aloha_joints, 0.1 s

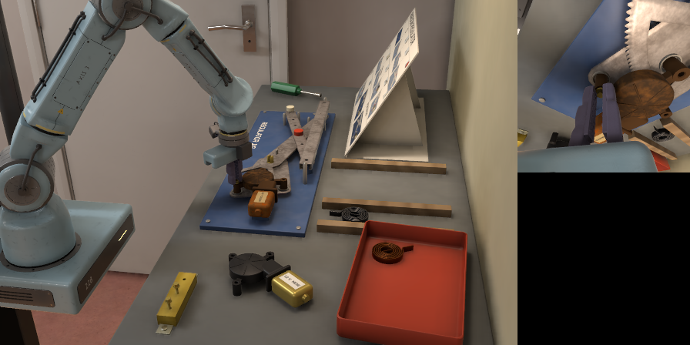R joints -26 31 11 116 -20 40 67, 432 255 52, 0 0 -100, 56 83 0, 9. Torso joints 571. Base. Camera 769 -1006 727, -19 87 -46, 98 20 -4
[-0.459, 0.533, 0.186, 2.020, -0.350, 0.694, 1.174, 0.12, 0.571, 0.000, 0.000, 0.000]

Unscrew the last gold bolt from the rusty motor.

[-0.369, 0.541, 0.305, 2.028, -0.462, 0.713, 0.796, 0.01, 0.571, 0.000, 0.000, 0.000]
